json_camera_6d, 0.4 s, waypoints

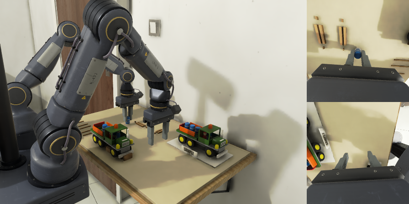R 17 136 903, -3 94 33, -74 20 -64, 60. L -129 82 1231, -2 95 33, -74 20 -64, 20. Base. Camera 531, 2 -95 -33
{"right": {"position": [0.017, 0.136, 0.903], "rotation": [0.673, 0.264, -0.691, -0.739, 0.202, -0.643], "gripper": 0.060}, "left": {"position": [-0.129, 0.082, 1.231], "rotation": [0.671, 0.256, -0.696, -0.741, 0.203, -0.641], "gripper": 0.020}, "base": [0.000, 0.000, 0.000]}

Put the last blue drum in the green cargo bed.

{"right": {"position": [0.017, 0.136, 0.903], "rotation": [0.673, 0.264, -0.691, -0.739, 0.204, -0.642], "gripper": 0.060}, "left": {"position": [-0.167, 0.025, 1.135], "rotation": [0.672, 0.256, -0.695, -0.740, 0.203, -0.641], "gripper": 0.000}, "base": [0.000, 0.000, 0.000]}
